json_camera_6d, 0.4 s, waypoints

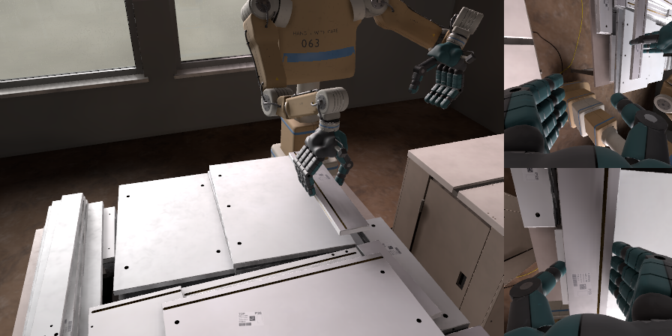R 228 39 1327, -2 89 46, -97 10 -22, 84, tips 0 -55 180, 43 55 184, 14 55 184, -14 55 184, -43 55 184. L 617 -265 1464, -42 88 24, -86 -30 -40, 90, tips 0 59 180, 43 -56 184, 14 -56 184, -14 -56 184, -43 -56 184. Camera 1683, -1 -84 -54
{"right": {"position": [0.228, 0.039, 1.327], "rotation": [0.240, 0.453, -0.859, -0.971, 0.098, -0.219], "gripper": 0.084, "thumb": [0.000, -0.055, 0.180], "index": [0.043, 0.055, 0.184], "middle": [0.014, 0.055, 0.184], "ring": [-0.014, 0.055, 0.184], "little": [-0.043, 0.055, 0.184]}, "left": {"position": [0.617, -0.265, 1.464], "rotation": [0.281, 0.378, -0.882, -0.863, -0.302, -0.405], "gripper": 0.090, "thumb": [0.000, 0.059, 0.180], "index": [0.043, -0.056, 0.184], "middle": [0.014, -0.056, 0.184], "ring": [-0.014, -0.056, 0.184], "little": [-0.043, -0.056, 0.184]}}

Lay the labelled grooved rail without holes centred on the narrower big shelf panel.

{"right": {"position": [0.113, 0.057, 1.366], "rotation": [0.218, 0.459, -0.861, -0.976, 0.084, -0.202], "gripper": 0.070, "thumb": [0.000, -0.029, 0.176], "index": [0.043, 0.042, 0.183], "middle": [0.014, 0.042, 0.183], "ring": [-0.014, 0.042, 0.183], "little": [-0.043, 0.042, 0.183]}, "left": {"position": [0.617, -0.265, 1.464], "rotation": [0.281, 0.378, -0.882, -0.864, -0.301, -0.404], "gripper": 0.090, "thumb": [0.000, 0.059, 0.180], "index": [0.043, -0.057, 0.184], "middle": [0.014, -0.056, 0.184], "ring": [-0.014, -0.056, 0.183], "little": [-0.043, -0.056, 0.183]}}
